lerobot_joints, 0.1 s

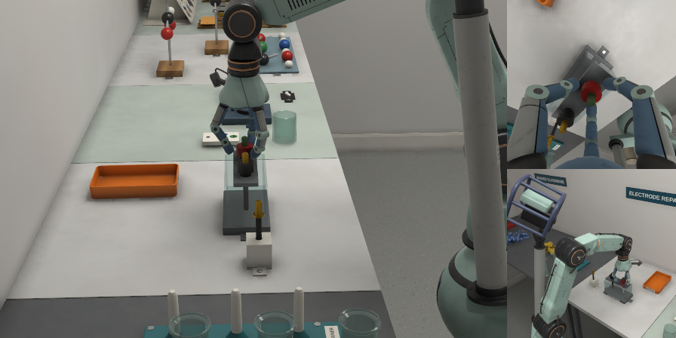R joints -32 8 95 -7 67 168, 390 228 132, 0 0 -100, -70 -71 0, 42, tips 0 -30 146, 25 14 147, -25 15 147. Torso joints 150. Base. Camera -434 1325 706, 54 -73 -41, -81 -59 -1
{"j1.pos": -31.8, "j2.pos": 7.9, "j3.pos": 94.9, "j4.pos": -6.6, "j5.pos": 67.5, "j6.pos": 168.4, "grip.pos": 30, "thumb_x.pos": 0.0, "thumb_y.pos": -29.5, "thumb_z.pos": 146.3, "index_x.pos": 25.1, "index_y.pos": 14.2, "index_z.pos": 146.7, "middle_x.pos": -25.2, "middle_y.pos": 14.6, "middle_z.pos": 146.6, "t1.pos": 150.4, "forward.pos": 0.0, "left.pos": 0.0, "turn_left.pos": 0.0}

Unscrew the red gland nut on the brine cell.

{"j1.pos": -31.8, "j2.pos": 7.8, "j3.pos": 95.0, "j4.pos": -6.6, "j5.pos": 67.5, "j6.pos": 167.9, "grip.pos": 21, "thumb_x.pos": 0.0, "thumb_y.pos": -19.5, "thumb_z.pos": 146.3, "index_x.pos": 20.1, "index_y.pos": 12.2, "index_z.pos": 146.7, "middle_x.pos": -21.2, "middle_y.pos": 12.6, "middle_z.pos": 146.6, "t1.pos": 150.4, "forward.pos": -0.2, "left.pos": 0.1, "turn_left.pos": 0.0}
